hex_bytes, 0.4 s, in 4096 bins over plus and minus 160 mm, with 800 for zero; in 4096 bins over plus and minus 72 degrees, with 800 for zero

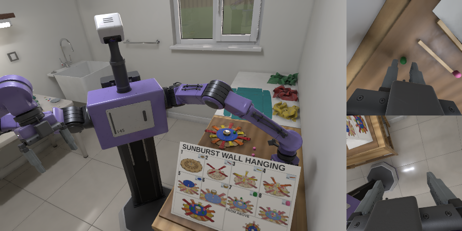R -380 386 449, 26 95 -16, -52 0 -85, 94. L 406 737 617, 0 100 0, -100 0 -7, 28. Base. Camera 791, -5 52 85, 100 9 0

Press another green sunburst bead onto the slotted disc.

8008008008008008000008077F7910800800800B42800800800
